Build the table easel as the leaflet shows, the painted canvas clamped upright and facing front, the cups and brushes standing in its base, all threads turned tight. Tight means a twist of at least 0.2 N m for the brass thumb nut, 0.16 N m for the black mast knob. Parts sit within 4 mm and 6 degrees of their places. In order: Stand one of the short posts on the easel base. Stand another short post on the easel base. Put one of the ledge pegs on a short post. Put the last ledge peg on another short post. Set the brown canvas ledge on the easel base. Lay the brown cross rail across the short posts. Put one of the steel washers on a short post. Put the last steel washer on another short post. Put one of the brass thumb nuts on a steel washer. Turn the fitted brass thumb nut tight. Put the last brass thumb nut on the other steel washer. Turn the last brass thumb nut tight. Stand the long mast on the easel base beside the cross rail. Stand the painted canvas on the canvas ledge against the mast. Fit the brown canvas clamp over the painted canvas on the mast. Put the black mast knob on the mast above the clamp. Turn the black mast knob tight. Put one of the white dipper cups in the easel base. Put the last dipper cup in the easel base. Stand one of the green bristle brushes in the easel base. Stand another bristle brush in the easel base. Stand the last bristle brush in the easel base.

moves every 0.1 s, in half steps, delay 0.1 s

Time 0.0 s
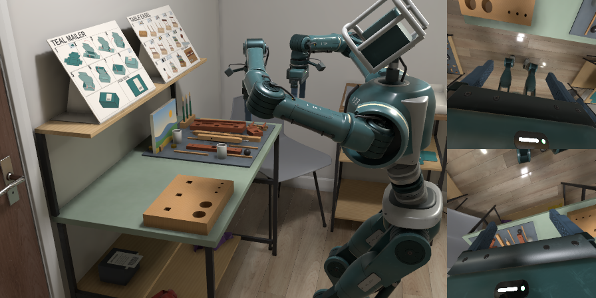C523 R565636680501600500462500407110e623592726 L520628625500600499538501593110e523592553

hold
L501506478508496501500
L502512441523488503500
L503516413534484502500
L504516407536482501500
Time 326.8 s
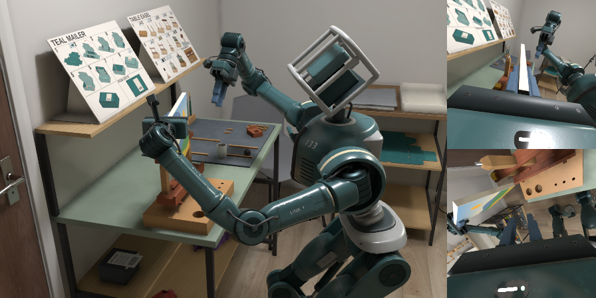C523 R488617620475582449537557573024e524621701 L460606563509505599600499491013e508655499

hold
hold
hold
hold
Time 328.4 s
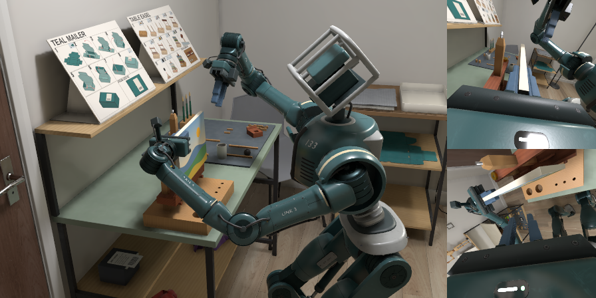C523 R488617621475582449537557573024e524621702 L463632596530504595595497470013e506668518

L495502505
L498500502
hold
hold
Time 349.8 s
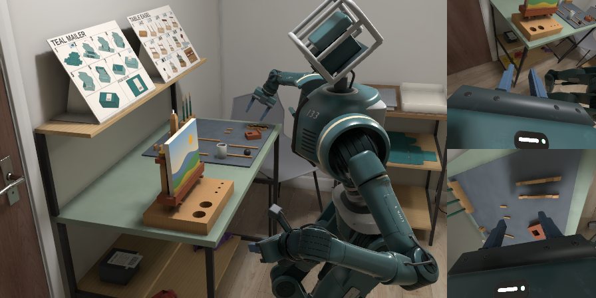C523 R529686787452587510585549482068e594627718 L514667497452549573584500555032e604673479

R503508506520468512500
R504506503520468512500
R506504501520468512500
R506504499522468511500
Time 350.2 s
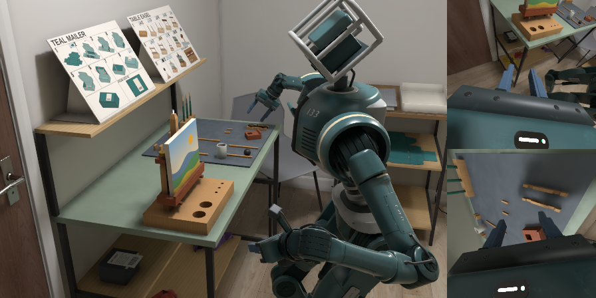C523 R530687788442581509582557510068e596633717 L514667497452549573584500555032e604673479

R506504497522468511500
R507504495522470511500
R507502495522470511500
R507500493522470511500
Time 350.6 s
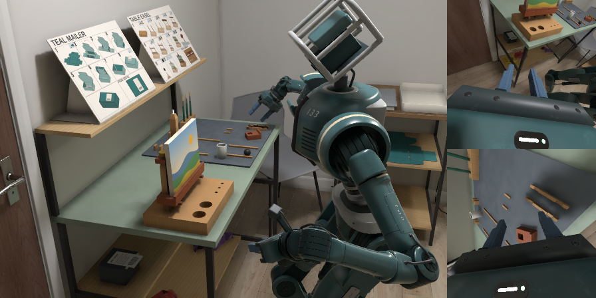C523 R531688788434575507571559537068e598637716 L514667497452549573584500555032e604673479

R507500493522470511500
R509500491524470511500
R509502491524470511500
R509502489524470511500
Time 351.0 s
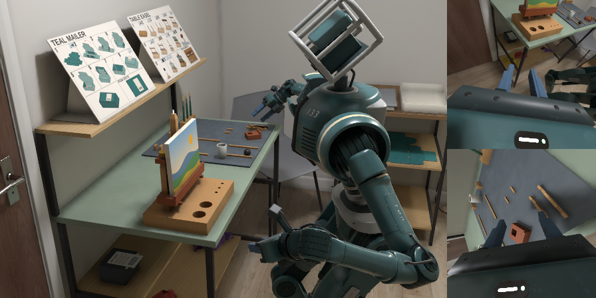C523 R533688786427568504556556561068e599641714 L514667497452549573584500555032e604673479

R510504487524470511500
R510504487524472511500
R510504485524472511500
R510504485526472511500
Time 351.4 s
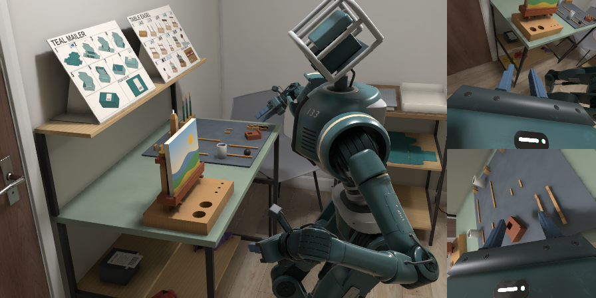C523 R535689783422562499536548580068e599645713 L514667497452549573584500555032e604673479

R512504484526472511500
R514506484526470511500
R514506482526470511500
R514508480526472511500
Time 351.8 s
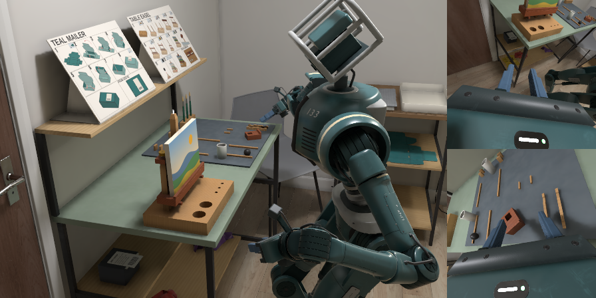C523 R538690780418557492514533593068e599648711 L514667497452549573584500555032e604673479

R514512480525474509500
R515518478525474509500
R517520474526474511500
R517520476524476511500
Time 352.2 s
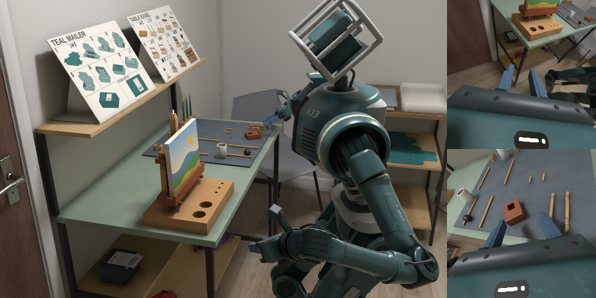C523 R541693775416553486493515599068e599651710 L514667497452549573584500555032e604673479

R514518480519480508500
R508512487513486504500
R505508491508492503500
R503504494504496503500
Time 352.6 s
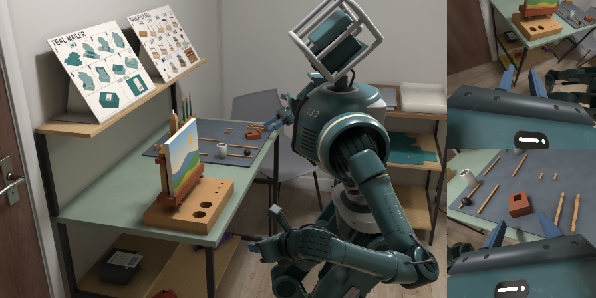C523 R543696771416550481480502598068e600653709 L514667497452549573584500555032e604673479

R502502498502498502500
hold
R500500500
hold
hold
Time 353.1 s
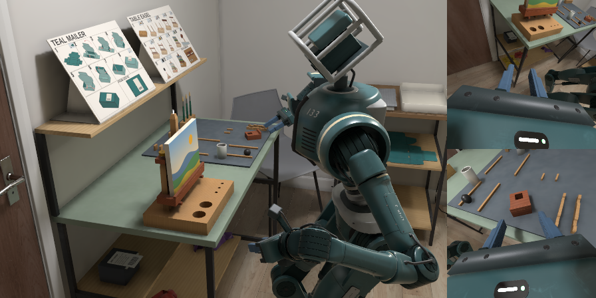C523 R543696771415550481478500598068e600654708 L514667497452549573584500555032e604673479

hold
R483508496500498500500e490512499
R467516492e484518498
R460518491500498498500
R469518492
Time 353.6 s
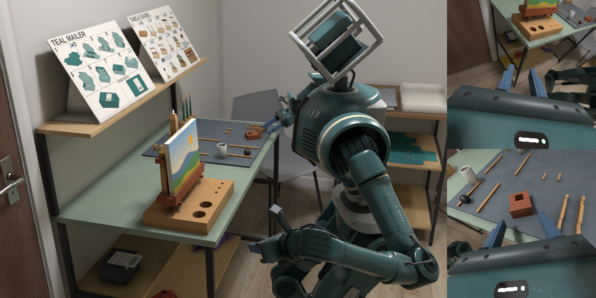C523 R540698770415550480477500597068e598656708 L514667497452549573584500555032e604673479

R473516493
R477514493
R477512495
R481512496
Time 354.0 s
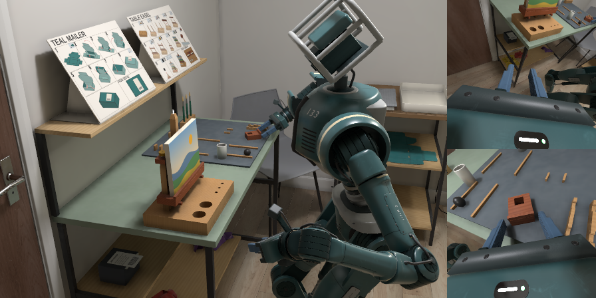C523 R534701769416550480477500597068e596658708 L514667497452549573584500555032e604673479

R488506498
R496502499
hold
hold
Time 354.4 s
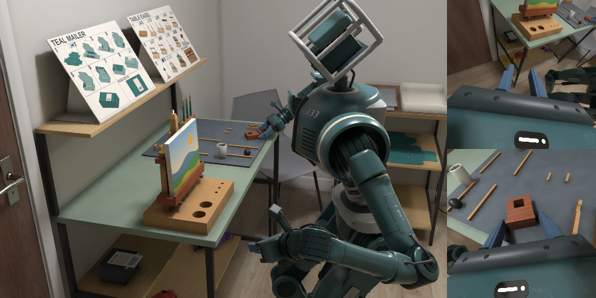C523 R531703768416550480477500597068e595659708 L514667497452549573584500555032e604673479

R500500500500500500460
R500500500500500500460
R500500500500500500460
R500500500500500500460
R500500500500500500490
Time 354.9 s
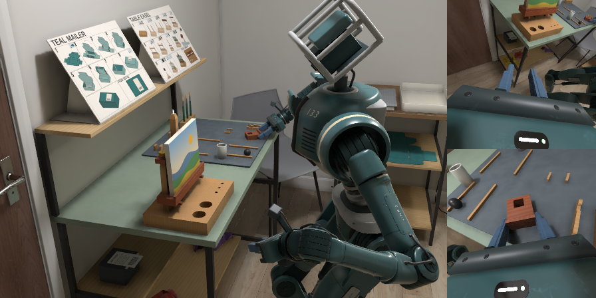C523 R531703768416550480477500597052e595659708 L514667497452549573584500555032e604673479

R500500500500500500490
R500500500500500500490
R500492500
R500486500502500500500
R500480500
R502478500
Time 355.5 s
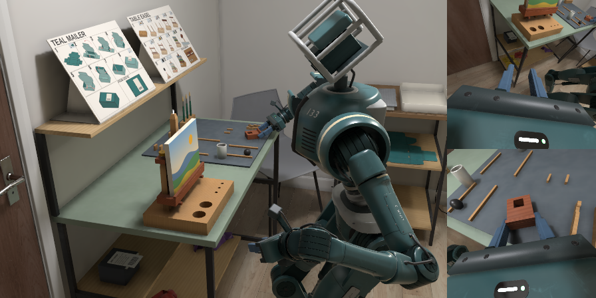C523 R531701768416551480477500597051e596658708 L514667497452549573584500555032e604673479

R500474500
R500476500
R500482502
R500490500500500502500
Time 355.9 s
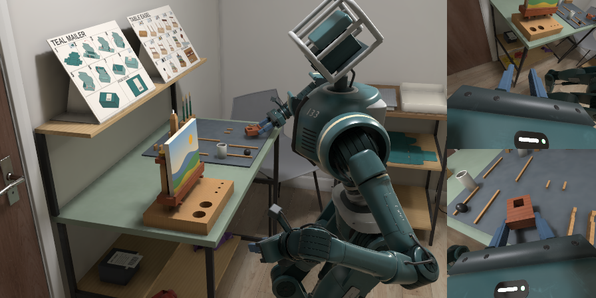C523 R531697768416551481477500597051e598657707 L514667497452549573584500555032e604673479

hold
hold
hold
R499456496497502494500
